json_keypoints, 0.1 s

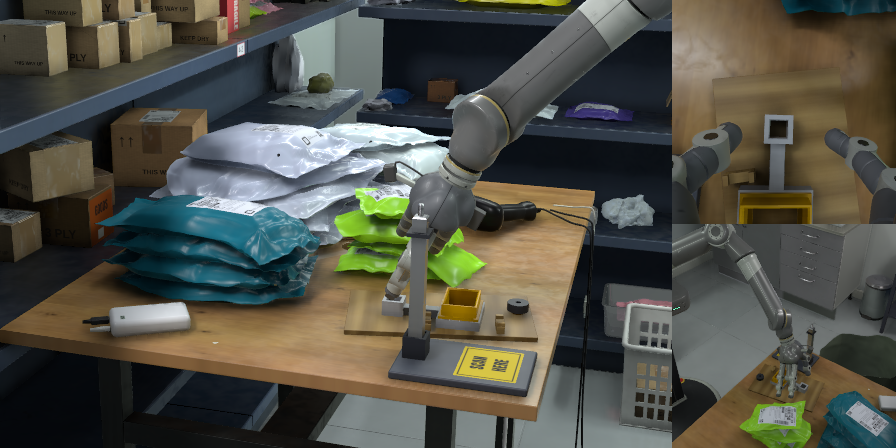R 690 336 75, 43 7 -90, 25 -97 5, 78, tips 0 -52 176, 30 124 157, 0 49 178, -30 125 157. Camera 57 1751 639, 45 -84 -30, -88 -47 1
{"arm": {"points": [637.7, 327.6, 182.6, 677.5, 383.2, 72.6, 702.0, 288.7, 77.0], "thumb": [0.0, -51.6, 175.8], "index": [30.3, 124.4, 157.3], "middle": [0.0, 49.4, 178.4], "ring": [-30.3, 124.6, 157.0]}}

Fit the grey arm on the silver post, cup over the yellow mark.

{"arm": {"points": [638.3, 329.4, 169.2, 681.2, 374.6, 59.8, 699.9, 300.5, 63.2], "thumb": [0.0, -39.3, 175.8], "index": [30.3, 124.9, 157.2], "middle": [0.0, 37.4, 178.4], "ring": [-30.3, 124.0, 157.6]}}
